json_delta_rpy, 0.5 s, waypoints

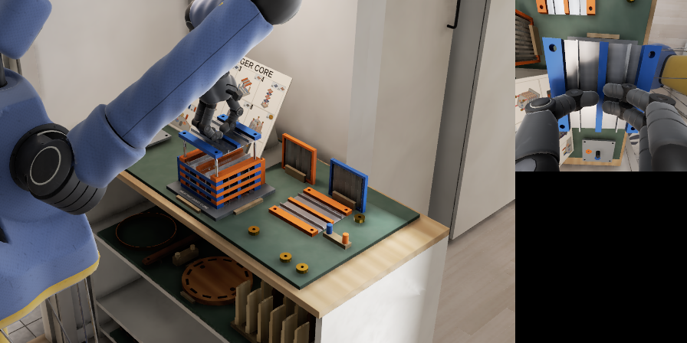R 620 -62 195, 0 0 -100, -100 0 0, 5, tips 0 -15 159, 15 12 161, -15 12 160. Camera -580 -1558 1247, 57 64 -52, 75 -67 0

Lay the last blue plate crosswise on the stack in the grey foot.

{"arm": {"position": {"x": -1.8, "y": 0.3, "z": -10.7}, "rotation": {"roll": 0.0, "pitch": 0.0, "yaw": 0.5}, "grip": 0.00, "thumb": {"thumb_x": 0.0, "thumb_y": 6.0, "thumb_z": -4.0}, "index": {"index_x": 0.0, "index_y": -4.9, "index_z": -2.5}, "middle": {"middle_x": 0.0, "middle_y": -4.9, "middle_z": -2.3}}}
